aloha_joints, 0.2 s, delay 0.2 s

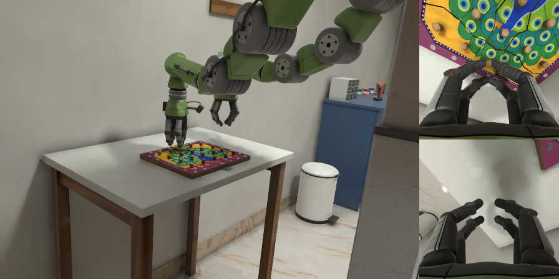R joints 10 30 22 47 138 122 68, 621 -291 73, 0 0 -100, 50 87 0, 19, tips 19 -18 146, 18 18 147, -18 18 147, -18 -18 147. L joints -21 39 0 57 140 118 101, 595 1 42, 0 0 -100, -50 87 0, 8, tips 18 11 146, 18 -13 146, -18 -7 147, -18 5 147. Torso joints 711. Base. Camera -235 803 363, 62 -74 -26, -75 -66 7
[-0.367, 0.680, 0.004, 0.990, 2.449, 2.055, 1.769, 0.06, 0.018, 0.011, 0.146, 0.018, -0.013, 0.146, -0.018, -0.007, 0.147, -0.018, 0.005, 0.147, 0.170, 0.523, 0.381, 0.817, 2.406, 2.128, 1.191, 0.15, 0.019, -0.018, 0.146, 0.018, 0.018, 0.147, -0.018, 0.018, 0.147, -0.018, -0.018, 0.147, 0.711, 0.000, 0.000, 0.000]

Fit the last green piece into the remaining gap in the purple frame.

[-0.366, 0.680, -0.001, 0.983, 2.457, 2.038, 1.759, 0.00, 0.018, 0.005, 0.144, 0.018, -0.004, 0.142, -0.018, 0.004, 0.142, -0.018, -0.007, 0.141, 0.169, 0.523, 0.382, 0.818, 2.405, 2.130, 1.190, 0.15, 0.019, -0.018, 0.146, 0.018, 0.017, 0.146, -0.018, 0.017, 0.147, -0.018, -0.018, 0.147, 0.711, 0.000, 0.000, 0.000]
